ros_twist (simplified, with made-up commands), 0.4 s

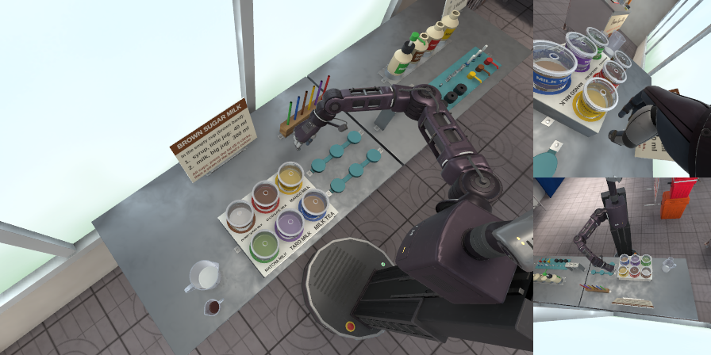R 537 -160 216, 0 0 -100, 38 92 0, 14, tips 13 20 104, 13 58 105, 5 36 63, -8 33 55, -18 32 50. Base. Camera 362 353 1186, 20 -32 -93, -82 -57 2

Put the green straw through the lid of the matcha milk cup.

twist: {linear: {x: 0.094, y: -0.085, z: 0.020}, angular: {x: 0.01, y: -0.01, z: -0.69}}
gripper: {position: 0.015}
thumb: {thumb_x: 0.000, thumb_y: 0.000, thumb_z: 0.000}
index: {index_x: 0.000, index_y: 0.000, index_z: 0.000}
middle: {middle_x: 0.000, middle_y: 0.000, middle_z: 0.000}
ring: {ring_x: 0.000, ring_y: 0.000, ring_z: 0.000}
little: {little_x: 0.000, little_y: 0.000, little_z: 0.000}
cmd_vel: {linear: {x: 0.000, y: 0.000}, angular: {z: 0.000}}
